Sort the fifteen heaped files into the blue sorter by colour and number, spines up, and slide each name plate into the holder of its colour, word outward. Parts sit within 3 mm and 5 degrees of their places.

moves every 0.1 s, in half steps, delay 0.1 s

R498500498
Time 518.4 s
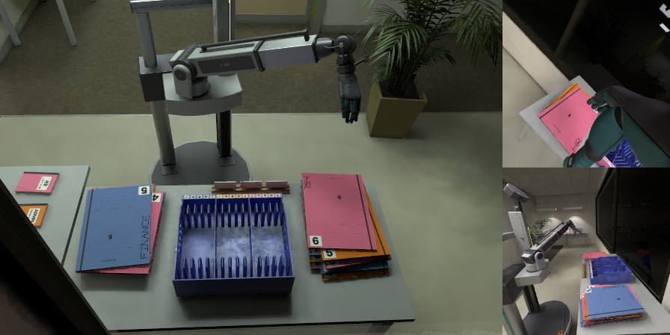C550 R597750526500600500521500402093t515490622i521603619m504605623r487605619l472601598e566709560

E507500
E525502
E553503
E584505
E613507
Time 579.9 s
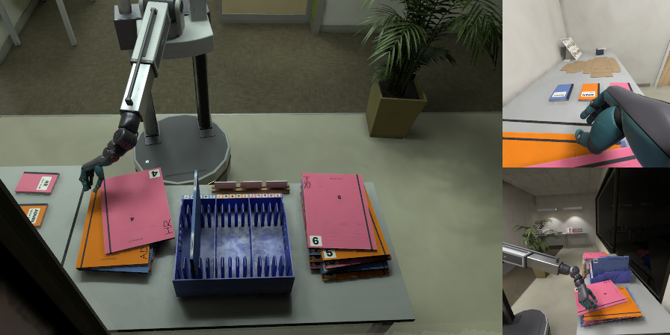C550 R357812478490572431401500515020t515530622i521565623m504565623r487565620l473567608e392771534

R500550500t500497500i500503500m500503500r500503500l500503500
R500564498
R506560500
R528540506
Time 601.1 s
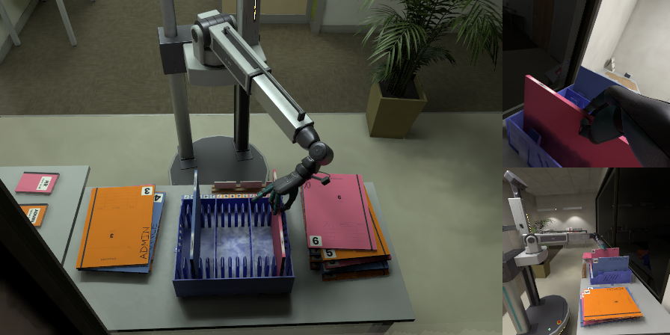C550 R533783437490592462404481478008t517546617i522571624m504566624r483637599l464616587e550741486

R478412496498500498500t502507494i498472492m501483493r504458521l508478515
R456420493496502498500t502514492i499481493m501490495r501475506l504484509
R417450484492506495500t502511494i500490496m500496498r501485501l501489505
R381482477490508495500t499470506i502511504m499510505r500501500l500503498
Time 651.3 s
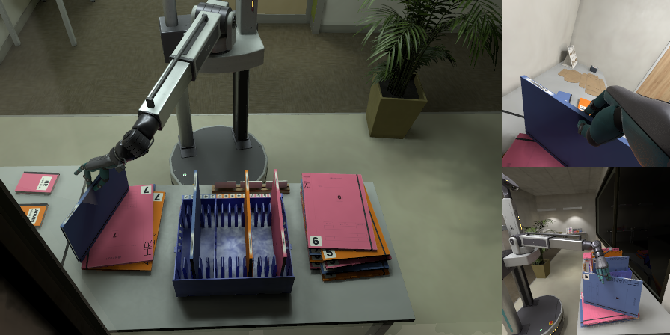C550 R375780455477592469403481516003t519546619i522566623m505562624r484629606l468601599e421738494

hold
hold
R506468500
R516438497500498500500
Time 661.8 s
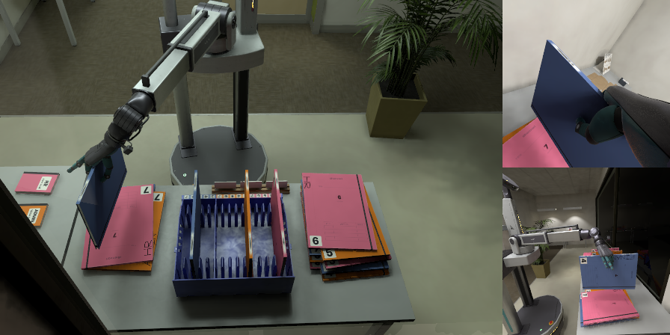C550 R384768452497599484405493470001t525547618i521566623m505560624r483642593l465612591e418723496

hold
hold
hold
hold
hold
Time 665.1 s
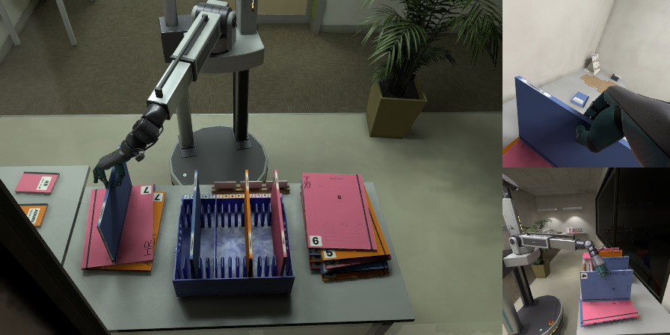C550 R387780457487592463403481486004t518537618i521557621m504554621r488593619l472593603e426738507

Rt501519490i499483493m501488496r500489500l500490503
R508496503t500513494i499485495m501489497r500489500l500490503
R512494505500498500500t500508497i499489496m500491498r500489500l501489502
R510494505t499502499i499494498m500495499r500488500l501489501
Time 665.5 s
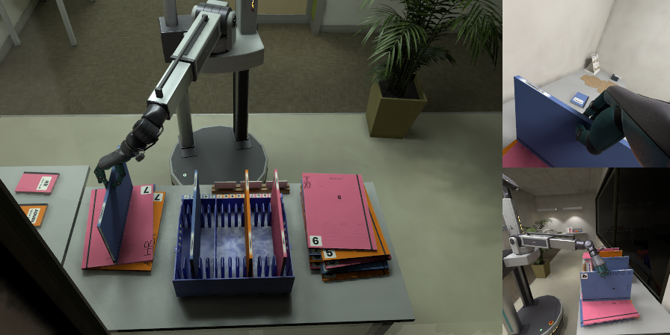C550 R388780458487592463403481486004t519535619i522555621m504552622r488579619l472580607e427738507

Rt499499500i499498499m500497499r500488500l500489501
Rt500497500i500501500r500489500l500489500
Rt500498501i500499500m500496500r500489500l500489500
Rt499503502i500504501m500508501r500503501l500503500
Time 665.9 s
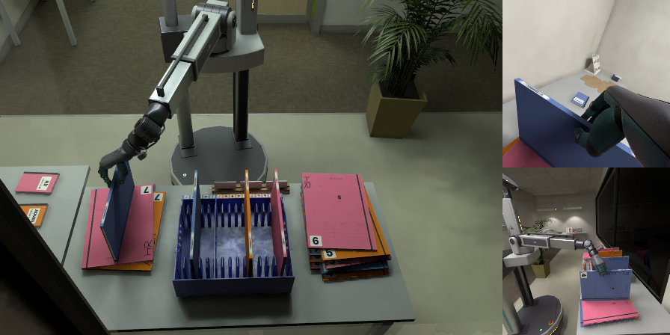C550 R388779458488592463403481485008t518529620i521554621m504550622r488564619l472566608e427738508

Rt500512502i500503501r500514502l501516499
Rr501517503l501516499
Rm500505501r500518501l502513498
Ri500500499m500501501r499518500l500508498
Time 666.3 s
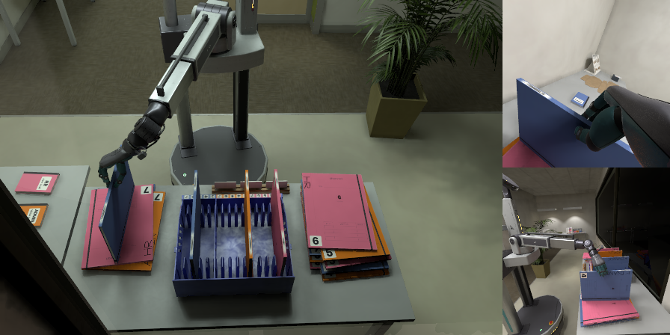C550 R388779458488592463403481485007t518536623i521559622m504558623r488576622l473579607e427738508

Ri501500500m500499500r498518499
Ri500497499r498518497l498506498
Ri500492498r498517496l498506498
Ri499487497m499498500r499517494l498507498
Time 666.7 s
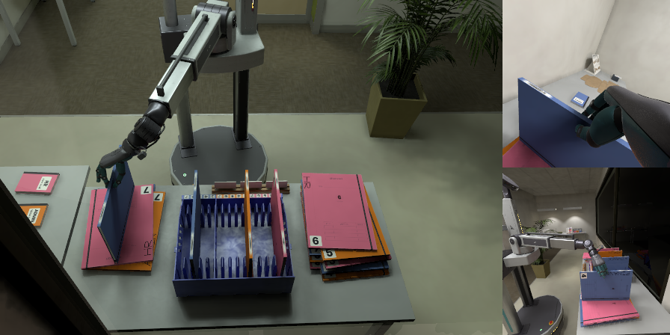C550 R388779458488592463403481485007t518538623i521561622m504558624r486599620l472587605e427738508

Ri499490497r499517493l497510496
Ri499490497r499516492l497509496
hold
hold
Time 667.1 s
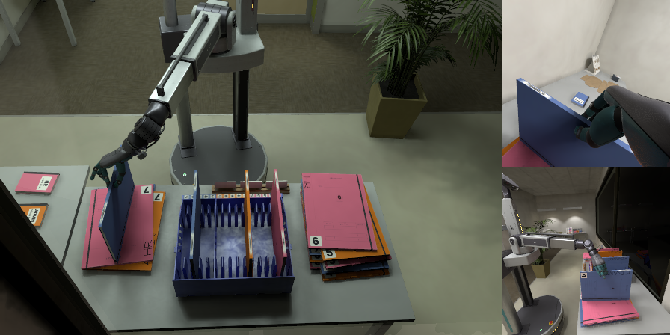C550 R388779458488592463403481485007t518535624i521557622m503557624r485619612l469597601e427738508

Rt503524488i500499500m501501500r498514489l499505497
Rt504525487i501499500r498514489l499505497
Ri501497499r499514488l499505497
Rm500498499r499510490l499505497
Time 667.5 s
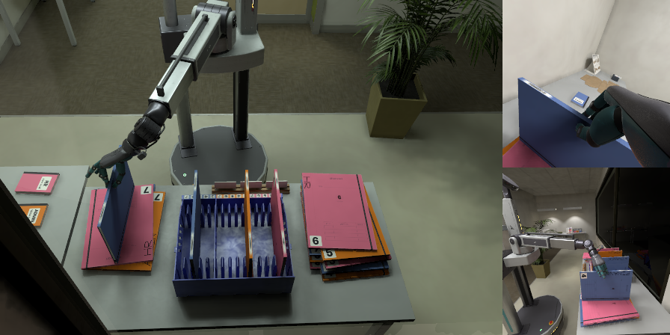C550 R388779458488592463403481486004t520542621i521563623m504560625r483634601l468603598e427738508

Ri500489497m500495497l499505496
Rt501517491m500491496l499505496
Rm501488495l498505496
hold
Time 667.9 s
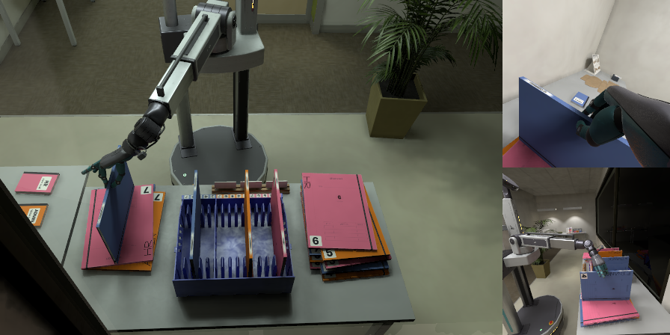C550 R388779458488592463403481486004t521543620i522563623m503560624r482641593l466609594e427738508

hold
Rm500497500l499504496
Rm500496499l499504496
Rm500494499l499504496
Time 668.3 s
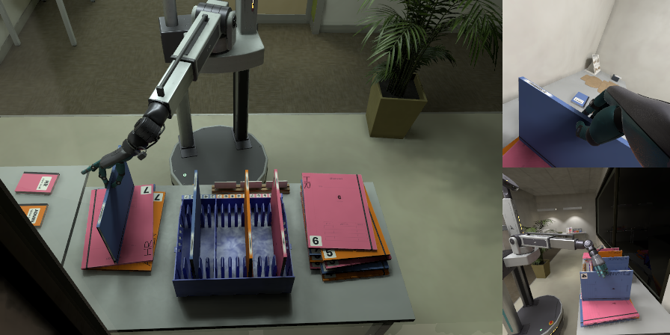C550 R388779458488592463403481485004t521543620i523563623m503560625r482642593l464614589e427738508

R502492498m501491497l499504496
R506468498m501489495l499504495
R514436495l498504495
R537406491
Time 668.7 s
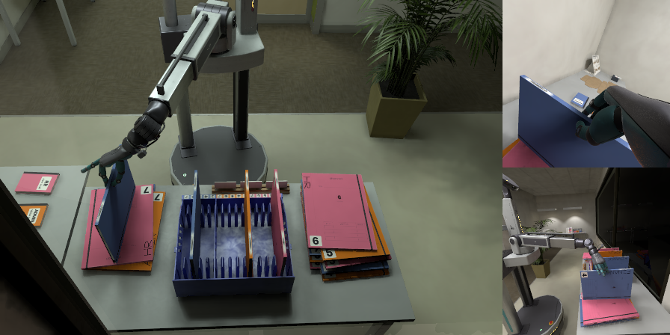C550 R389773458488592463403481486003t521542620i523563623m503558624r482642593l463618584e428732507

R557390484
R570384479500498500500
R572384479
R572386479500498498500
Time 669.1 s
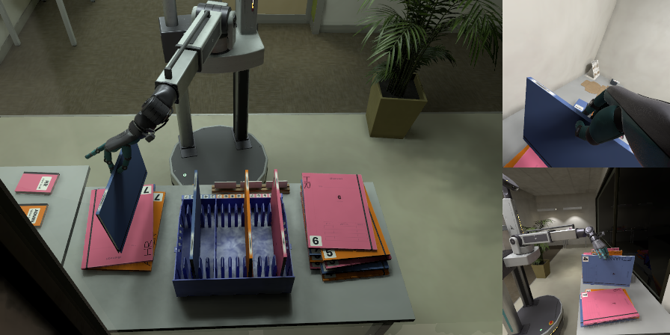C550 R402750454488592463403481485003t522542620i522563623m503557624r482642593l462620582e439712504

R572386477
R576390476
R584398474
R598418471500498498500
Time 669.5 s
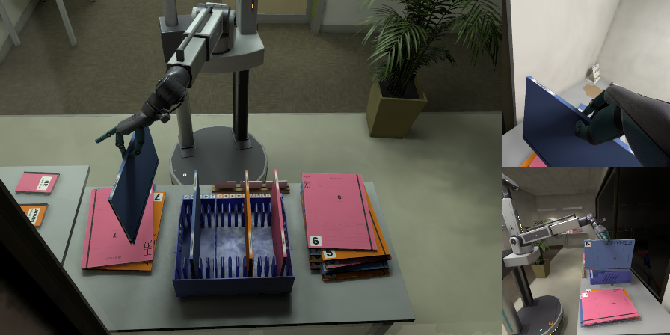C550 R419727449489592463403482485003t522542620i522563623m503557624r482642593l462620582e453693499

R613442467
R623468463
R627486462500498500500
R629496462500496498500
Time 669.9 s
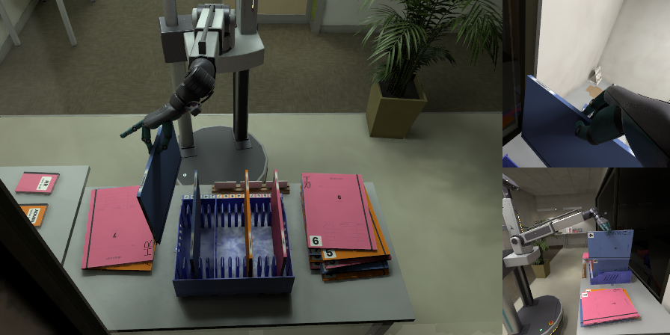C550 R444719442489592463403482484003t522542620i522563623m503557624r482642593l462620582e474685492

R625498462
R607498468
R584498474
R545498487
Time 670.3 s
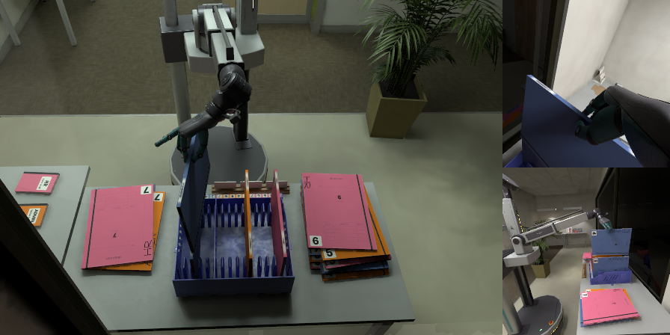C550 R466719435490592463403483483003t522542620i522563623m503557624r482642593l462620582e493685485

hold
R498498500
R498498500500498498500
hold
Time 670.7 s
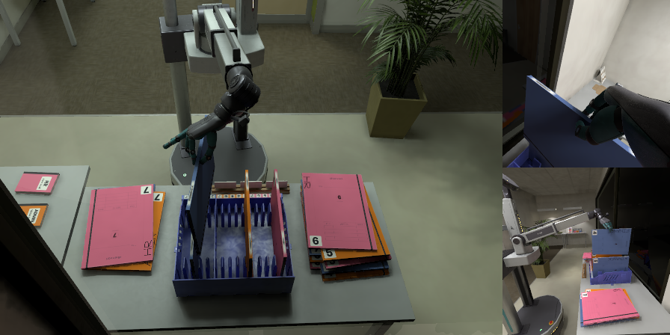C550 R469720434491593463403483482003t522542620i522563623m503557624r482642593l462620582e495685484

hold
hold
hold
hold
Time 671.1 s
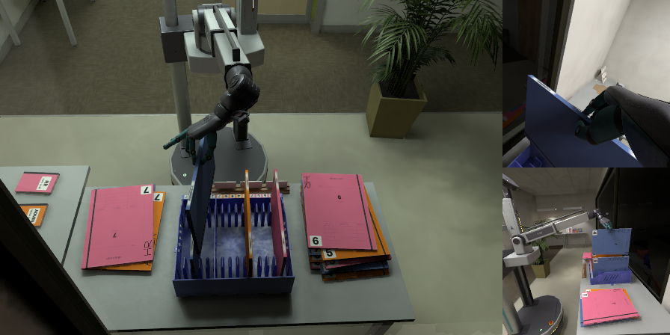C550 R469720434491593463403484482003t522542620i522563623m503557624r482642593l462620582e495685485

R496496502
hold
R496498500
hold
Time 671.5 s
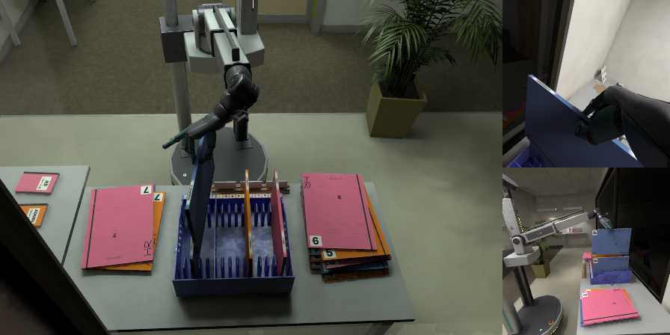C550 R468719434491593463403484482003t522542620i522563623m503557624r482642593l462620582e494685485

hold
R496496502500494504500
R494494502500488506500
R494494504500486506500
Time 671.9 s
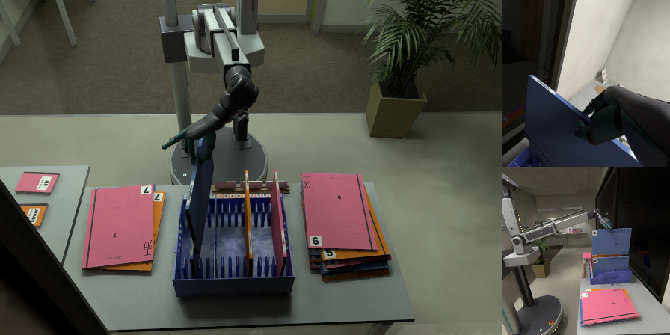C550 R468719434491592463404481478003t522542620i522563623m503557624r482642593l462620582e494685486

R494496504500486506500
hold
hold
hold
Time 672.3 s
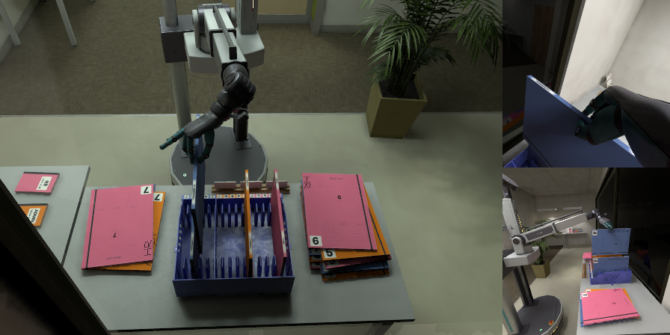C550 R467719434491592462406479472003t522542620i522563623m503557624r482642593l462620582e492686488

hold
hold
R504498504498500502500
R509500509498502504500
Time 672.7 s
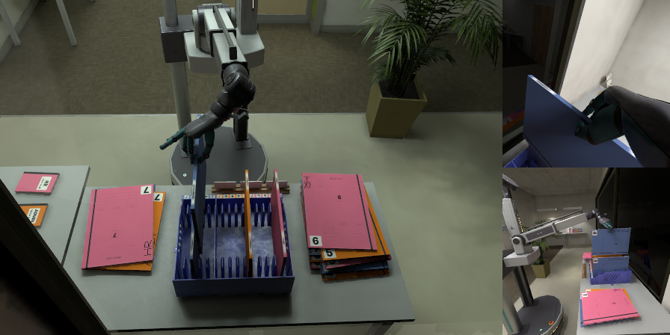C550 R467719435490592462407478472003t522542620i522563623m503557624r482642593l462620582e493686489

R507500509
R502506504
R498534502
R496566502
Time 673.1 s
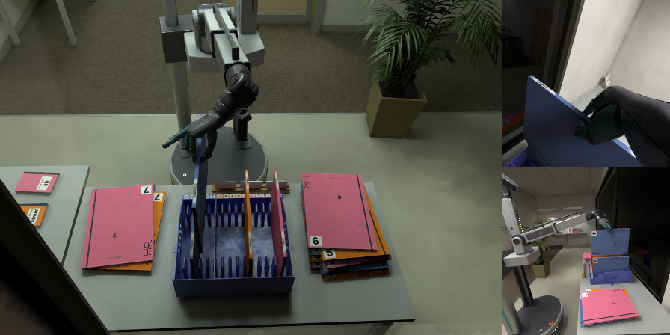C550 R468722436489591461407477473003t522542620i522563623m503557624r482642593l462620582e494689490

R496588502
R496594502
R496600502
R496598502
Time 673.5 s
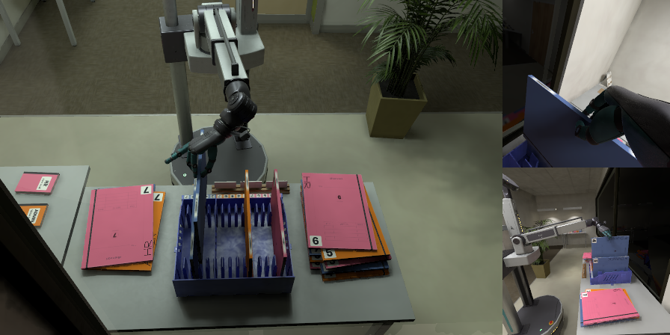C550 R468742436489591461407477473003t522542620i522563623m503557624r482642593l462620582e494707491

R496584502
R498566500
R498550494
R501544488
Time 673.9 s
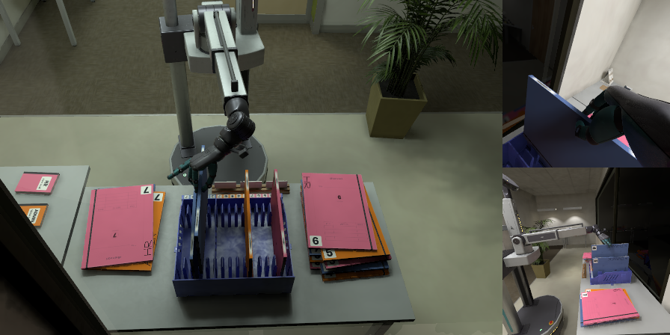C550 R467758436489591461407477473003t522542620i522563623m503557624r482642593l462620582e493720490

R499542484
R499542484
R499550490
R500560498
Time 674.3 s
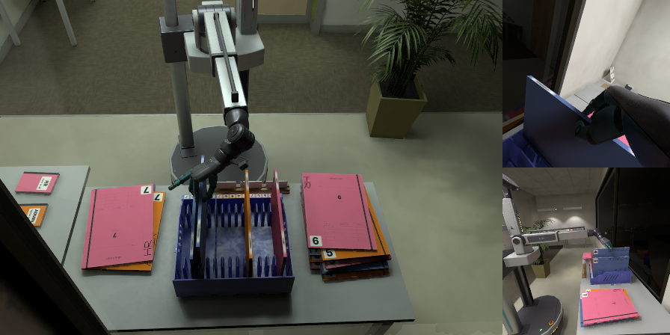C550 R467768433489591461407477473003t522542620i522563623m503557624r482642593l462620582e493729487

R500568506
R499570510
R499564508
R500550504
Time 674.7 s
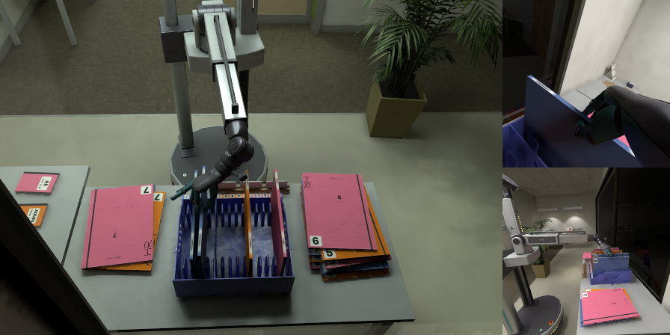C550 R467782434489591461407477473003t522542620i522563623m503557624r482642593l462620582e493741489

R500528502
R500508500
hold
hold
Rt494486502i498493499m501501499l500501498
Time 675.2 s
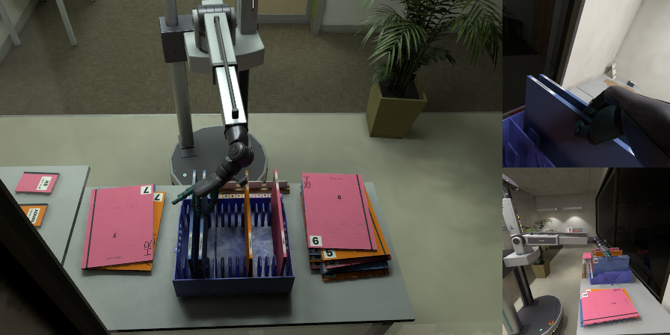C550 R467786434489591461407477473003t522543620i523563623m503557624r482642593l462620582e493745489

Rt493482503i497493499m502503499
Rt493483502i496493498m502505499
Rt496489501i498489497m501502500
R498502500i500495499m499500500
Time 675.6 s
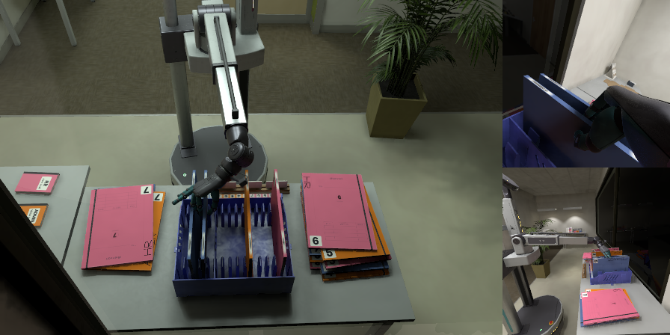C550 R467786434489591461407477473018t515525622i519556621m505560622r482642593l462621581e493745489

Ri502496500m498497501
Ri503500500m497496501
Ri503504501m498496501
Ri505508502m500499500
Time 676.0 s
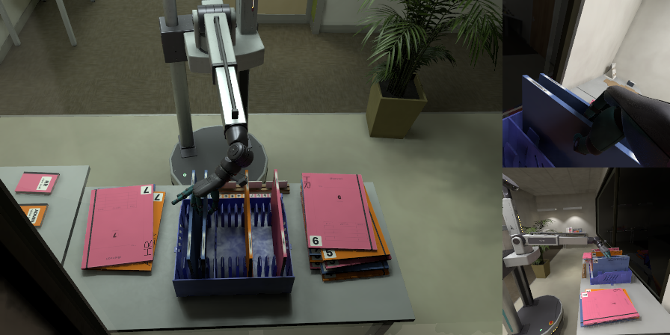C550 R467786435489591461406477473018t515523622i522556622m503556623r482642593l462621581e493745489

Ri504511502m501501500
Ri500506501
Ri497499500
R498494498t500486499i496496499m501504499r502486513l504492509
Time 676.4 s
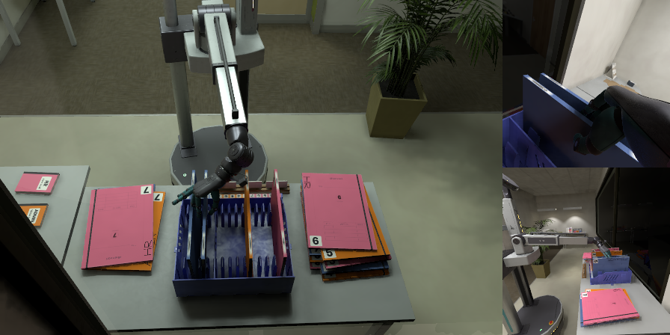C550 R467786434489591461407477473023t515523622i523565623m503557623r482642593l462621581e493745489

R498468498t500490499r505459527l510477520
R498440500t500495500r505457524l510476519
R490420501500502500500t500504500r503466513l506480513
R474422502498502500500r501481503
